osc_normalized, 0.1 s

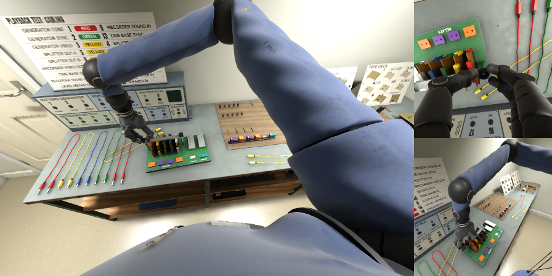R 613 270 136, 1 -1 -100, 22 98 -1, 18, tips 0 -21 176, 15 16 176, -15 23 177. Base. Head -7 52. Camera 132 -10 713, 61 -7 -79, -12 -99 0

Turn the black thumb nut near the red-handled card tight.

[0.001, 0.001, 0.005, -0.004, 0.002, 0.295, 0.77, 0.000, -0.008, -0.001, 0.000, 0.000, 0.000, 0.000, 0.000, 0.000, 0.000, 0.000, 0.000, 0.000, 0.000]
